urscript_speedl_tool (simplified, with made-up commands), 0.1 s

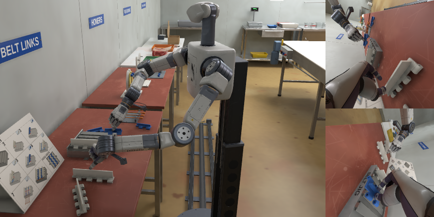R -277 741 1618, -54 84 6, -12 -1 -99, 0, tips 15 37 124, 16 54 125, 6 44 69, -10 41 61, -22 40 55. L -325 771 1279, -60 79 8, -12 0 -99, 9, tips 15 -29 124, 15 -64 125, 7 -43 74, -10 -40 66, -21 -39 59. Base. Camera 848, 0 36 93, 100 0 0

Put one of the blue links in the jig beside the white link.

right: speedl(in_tool([-0.164, 0.097, 0.103, 0.00, 0.00, 0.00]), a=5)
right: rq_move(255)
right: set_thumb([0.000, 0.000, 0.000])
right: set_index([0.000, 0.000, 0.000])
right: set_middle([0.000, 0.000, 0.000])
right: set_ring([0.000, 0.000, 0.000])
right: set_little([0.000, 0.000, 0.000])
left: speedl(in_tool([0.000, 0.000, 0.000, 0.00, 0.00, 0.00]), a=5)
left: rq_move(230)
left: set_thumb([0.000, 0.000, 0.000])
left: set_index([0.000, 0.000, 0.000])
left: set_middle([0.000, 0.000, 0.000])
left: set_ring([0.000, 0.000, 0.000])
left: set_little([0.000, 0.000, 0.000])
set_base([0.000, 0.000, 0.00])
